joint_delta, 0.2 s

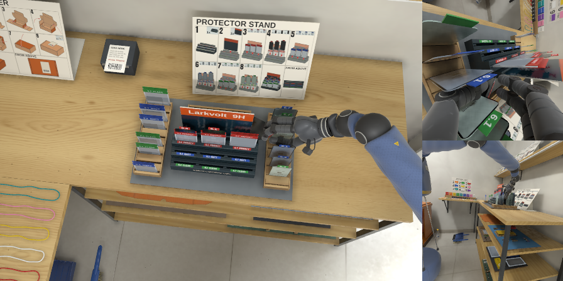R joints 93 57 -96 85 -48 36 67, 906 -308 988, 18 74 -65, 35 57 74, 18, tips 0 -21 176, 15 20 178, -15 19 178. Torso joints 643. Base. Camera 447 -66 2200, 36 -3 -93, -10 -100 0

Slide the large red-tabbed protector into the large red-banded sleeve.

R495496502501504495503501t500500500i500500500m500500500 B500500500
